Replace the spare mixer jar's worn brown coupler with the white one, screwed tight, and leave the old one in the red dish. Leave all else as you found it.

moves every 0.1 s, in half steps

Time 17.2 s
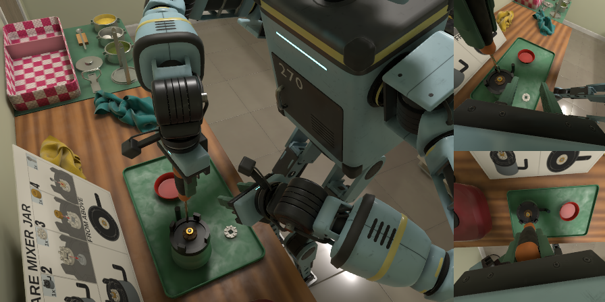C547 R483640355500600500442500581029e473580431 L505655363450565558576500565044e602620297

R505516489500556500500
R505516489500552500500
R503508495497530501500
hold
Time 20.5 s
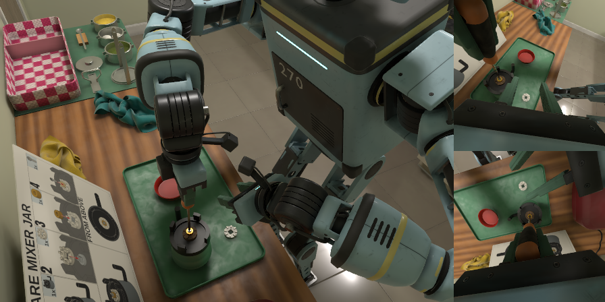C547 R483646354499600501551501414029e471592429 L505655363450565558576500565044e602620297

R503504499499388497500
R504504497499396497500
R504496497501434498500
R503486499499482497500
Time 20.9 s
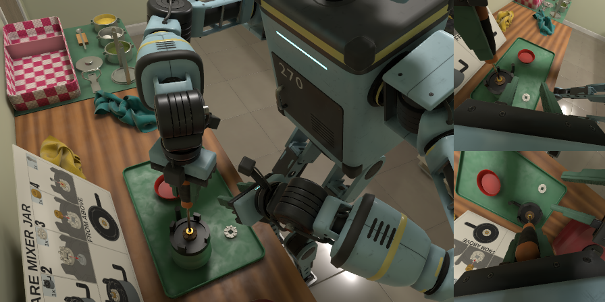C547 R483645354499600500594501466029e471593429 L505655363450565558576500565044e602620297

R502484501499544497500
R496490503499592497500e499484502
R496498503500612500500
R499498502500616500500
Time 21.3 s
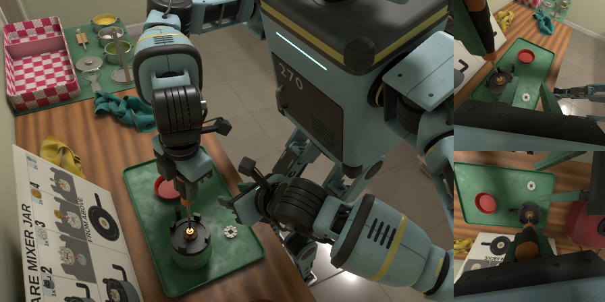C547 R482643354500600500562500421029e471590430 L505655363450565558576500565044e602620297

R502498501500616500500
R504500502500616500500
R504500502498614499500
R502500501498614499500
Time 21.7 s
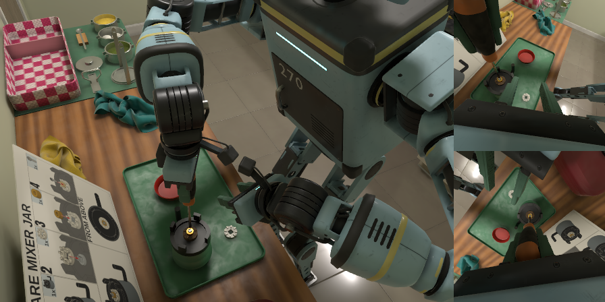C547 R483643354500600500480500402029e471589430 L505654363450565558576500565044e602620297

R501500498500616500500e506482501
R501500498500616500500
R503500499500616500500
R503500499500616500500
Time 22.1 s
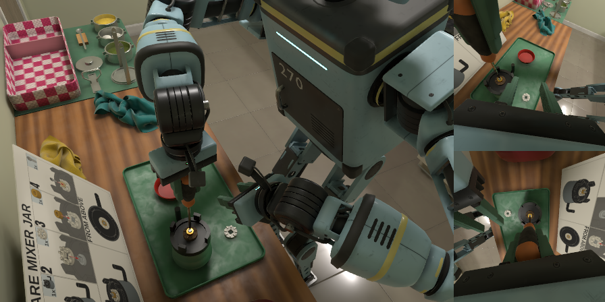C547 R483643354500600500417500444029e472586430 L505655363450564558576500565044e602620297

R501498498500616500500
R501500498500616500500
R499500497498616499500
R499500497497616501500
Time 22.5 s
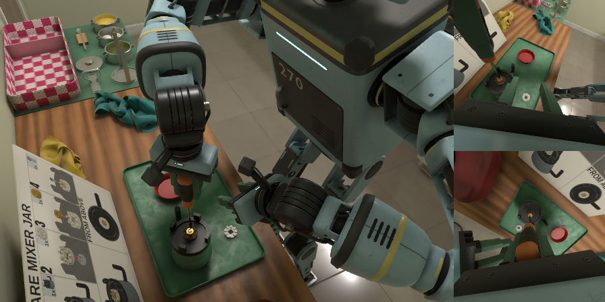C547 R484643354500600500408500538029e473584430 L505655363450565558576500565044e602620297

R498500499500616500500
R501500498500616500500
R496498498500616500500e513476495
R498498499500614500500
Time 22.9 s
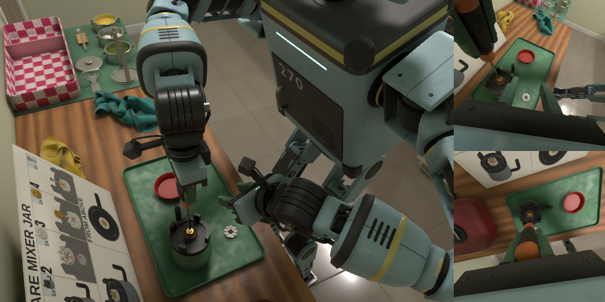C547 R483643353500600500471500596029e475580429 L505655363450565558576500565044e602620297

R498498499500616500500
R498500499498608499500
R498500499498568499500
hold
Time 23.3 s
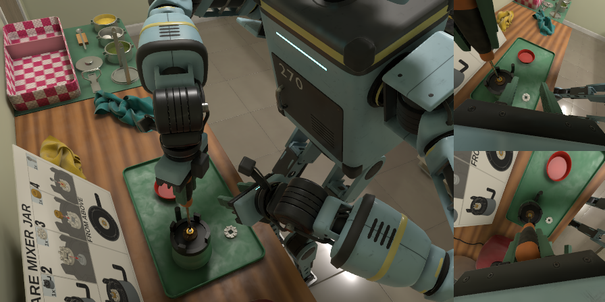C547 R483643353500600500539500592029e476577429 L505655363450564558576500565044e602620297

hold
R500498500500500500500
R500500500
R497504501500502500500
R496508503
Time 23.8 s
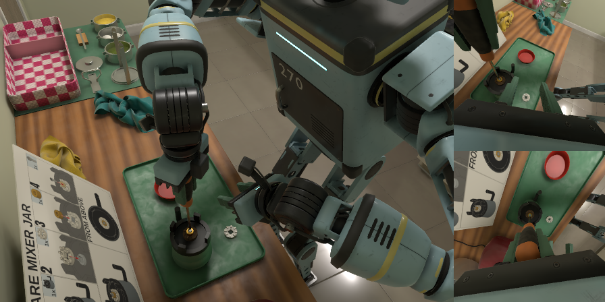C547 R483644353500600500543500590029e476577429 L505655363450565558576500565044e602620297

R498510504502502501500
R499512502
R500512500500500500500
R500510500500492500500
